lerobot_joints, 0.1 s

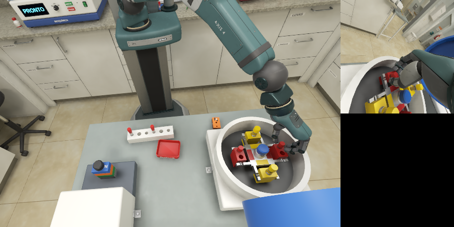R joints -31 63 57 21 -5, 708 405 162, 6 -2 -100, 82 57 4, 23, tips 15 28 124, 23 66 126, 7 66 126. Torso joints 708. Base. Camera 900 64 669, -60 2 -80, 15 99 -8
{"j1.pos": -31.1, "j2.pos": 62.9, "j3.pos": 57.4, "j4.pos": 20.6, "j5.pos": -4.7, "grip.pos": 24, "thumb_x.pos": 14.9, "thumb_y.pos": 27.7, "thumb_z.pos": 124.3, "index_x.pos": 23.4, "index_y.pos": 65.7, "index_z.pos": 125.8, "middle_x.pos": 6.6, "middle_y.pos": 65.9, "middle_z.pos": 125.7, "t1.pos": 708.0, "forward.pos": 0.0, "left.pos": 0.0, "turn_left.pos": 0.0}

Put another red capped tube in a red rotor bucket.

{"j1.pos": -31.1, "j2.pos": 62.9, "j3.pos": 57.4, "j4.pos": 20.6, "j5.pos": -4.7, "grip.pos": 24, "thumb_x.pos": 14.8, "thumb_y.pos": 27.3, "thumb_z.pos": 124.7, "index_x.pos": 23.8, "index_y.pos": 66.2, "index_z.pos": 125.9, "middle_x.pos": 6.6, "middle_y.pos": 66.2, "middle_z.pos": 125.8, "t1.pos": 708.0, "forward.pos": -0.1, "left.pos": 0.0, "turn_left.pos": 0.0}
